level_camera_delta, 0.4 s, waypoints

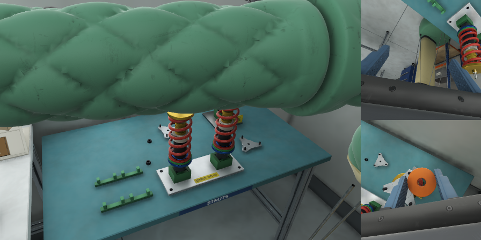R 242 332 1193, -44 87 23, 45 0 89, 49. L -246 360 637, 38 86 -34, 67 0 75, 110. Camera 744, 1 55 83, 100 -2 0

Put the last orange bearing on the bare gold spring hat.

R434496365500500500490 L500500500
